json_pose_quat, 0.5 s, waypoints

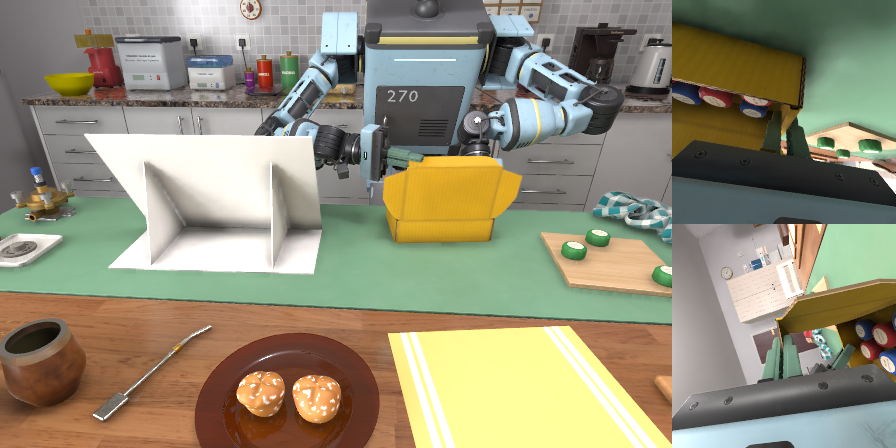R 584 -56 189, 40 91 -5, -10 -1 -99, 2. L 508 115 48, 62 5 -78, -9 100 -1, 9. Base. Camera 1402 -170 442, -89 -6 -44, -7 100 0
{"right": {"position": [0.584, -0.056, 0.189], "rotation": [0.681, -0.701, 0.182, -0.110], "gripper": 0.002}, "left": {"position": [0.508, 0.115, 0.048], "rotation": [0.332, -0.045, 0.942, 0.012], "gripper": 0.009}, "base": [0.000, 0.000, 0.000]}

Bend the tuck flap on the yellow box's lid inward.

{"right": {"position": [0.590, -0.061, 0.179], "rotation": [0.709, -0.667, 0.105, -0.204], "gripper": 0.004}, "left": {"position": [0.507, 0.116, 0.046], "rotation": [0.330, -0.045, 0.943, 0.014], "gripper": 0.007}}
